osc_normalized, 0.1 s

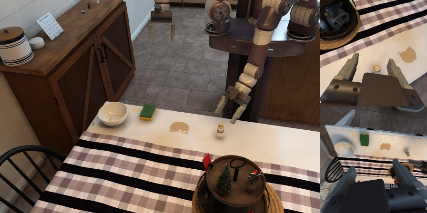R 230 -424 1132, 37 3 -93, -28 96 -8, 94. L 455 -86 910, 57 -39 -73, -57 -82 -1, 74. Camera 1345 -63 1729, -71 -25 -65, -28 96 -7

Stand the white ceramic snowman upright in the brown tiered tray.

[0.000, 0.000, 0.000, 0.000, 0.000, 0.000, -1.00, -0.088, 0.017, -0.072, 0.006, -0.007, -0.022, -0.58]
